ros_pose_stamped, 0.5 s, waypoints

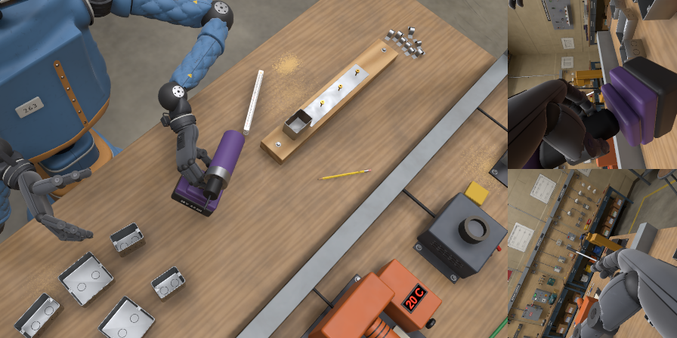R 510 -127 399, 70 70 9, 70 -67 -25, 96, tips 17 -13 122, 29 106 124, 6 107 125, -18 107 121. L 574 157 193, 79 25 -56, -42 89 -20, 33, tips 19 -19 124, 26 -69 125, 6 -69 124, -14 -68 121. Camera 919 -195 1295, -23 37 -90, 71 69 10
right_pose: {position: {x: 0.5101, y: -0.1268, z: 0.3988}, orientation: {x: -0.650, y: -0.178, z: -0.642, w: 0.366}}
right_gripper: {position: 0.0960}
right_thumb: {thumb_x: 0.0168, thumb_y: -0.0127, thumb_z: 0.1219}
right_index: {index_x: 0.0291, index_y: 0.1059, index_z: 0.1235}
right_middle: {middle_x: 0.0056, middle_y: 0.1070, middle_z: 0.1246}
right_ring: {ring_x: -0.0180, ring_y: 0.1068, ring_z: 0.1211}
left_pose: {position: {x: 0.5741, y: 0.1574, z: 0.1930}, orientation: {x: -0.238, y: 0.850, z: 0.013, w: 0.471}}
left_gripper: {position: 0.0334}
left_thumb: {thumb_x: 0.0192, thumb_y: -0.0189, thumb_z: 0.1240}
left_index: {index_x: 0.0255, index_y: -0.0690, index_z: 0.1250}
left_middle: {middle_x: 0.0056, middle_y: -0.0686, middle_z: 0.1244}
left_ring: {ring_x: -0.0145, ring_y: -0.0681, ring_z: 0.1206}

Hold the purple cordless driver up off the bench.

right_pose: {position: {x: 0.5106, y: -0.1241, z: 0.3985}, orientation: {x: -0.650, y: -0.178, z: -0.642, w: 0.366}}
left_pose: {position: {x: 0.5791, y: 0.1645, z: 0.2047}, orientation: {x: -0.324, y: 0.879, z: -0.082, w: 0.340}}
left_gripper: {position: 0.0187}
left_thumb: {thumb_x: 0.0217, thumb_y: -0.0608, thumb_z: 0.1078}
left_index: {index_x: 0.0235, index_y: -0.0439, index_z: 0.1159}
left_middle: {middle_x: 0.0056, middle_y: -0.0545, middle_z: 0.1193}
left_ring: {ring_x: -0.0136, ring_y: -0.0630, ring_z: 0.1193}
